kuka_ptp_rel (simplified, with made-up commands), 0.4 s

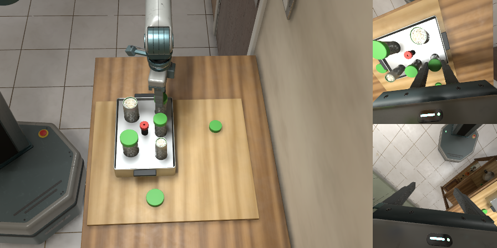R joints 111 58 -89 129 -69 97 -108, 442 -279 320, 0 0 -100, 0 100 0, 128. L joints 96 72 -102 112 -91 83 -99, 516 445 143, 1 1 -100, -64 76 0, 42. Torso joints 738. Base. Camera 1124 -73 1252, -37 39 -85, 68 73 4

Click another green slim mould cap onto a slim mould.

R: PTP_REL {A1 -0.01, A2 -0.01, A3 -0.01, A4 0.13, A5 -0.03, A6 -0.05, A7 0.13}
L: PTP_REL {A1 0.09, A2 0.02, A3 0.33, A4 0.01, A5 0.19, A6 0.35, A7 -0.02}
L: GRIP(32.2)
